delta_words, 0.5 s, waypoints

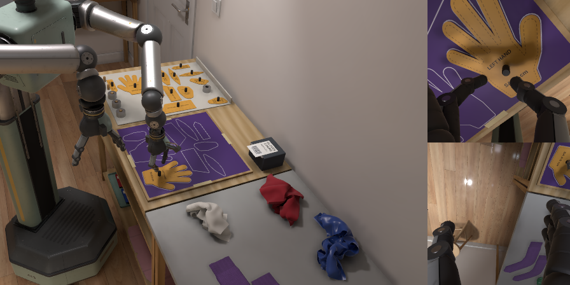R -276 858 961, -1 100 1, 75 0 66, 126, tips 0 -75 145, 23 74 147, 0 74 147, -23 74 147. L -108 1131 1217, 7 100 4, -46 7 -88, 32, tips 0 26 144, 23 -103 129, 0 -24 146, -23 -103 129. Base. Camera 1197, 6 63 77, 100 -10 0

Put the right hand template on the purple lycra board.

R away 1 tipaway 0 L left 22 up 17 away 185 ccw 17 tipleft 1 open 1t500501500i500500500m500500500r500500500 B500500500
